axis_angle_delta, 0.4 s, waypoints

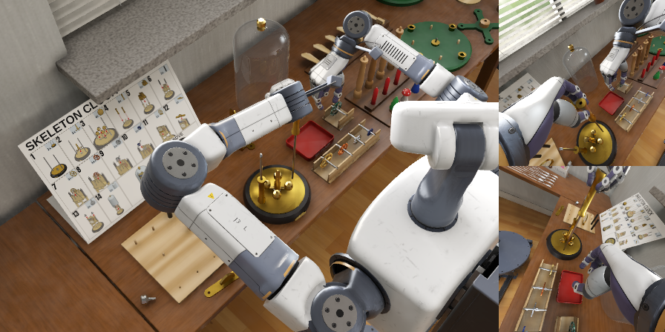R 510 -325 205, -17 5 -98, 26 97 0, 18, tips 15 24 124, 15 70 125, 7 43 74, -10 40 66, -21 39 59. L 482 -161 324, -6 -29 -96, -90 42 -7, 8, tips 15 -35 124, 24 -59 125, 6 -58 126, -10 -43 56, -22 -41 51. Base. Camera -84 528 1322, 43 -40 -81, -70 -71 -2

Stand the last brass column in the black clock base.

right position: 0.0 0.0 0.0; gripper: 1.8; thumb: 0.0 0.0 0.0; index: 0.0 -0.1 0.0; middle: 0.0 0.0 0.0; ring: 0.0 0.0 0.0; little: 0.0 0.0 0.0
left position: -0.1 0.1 -15.5; gripper: 0.0; thumb: 0.2 -1.6 -0.5; index: -0.1 0.8 -0.3; middle: 0.0 1.0 -0.5; ring: 0.0 0.0 0.0; little: 0.0 0.0 0.0
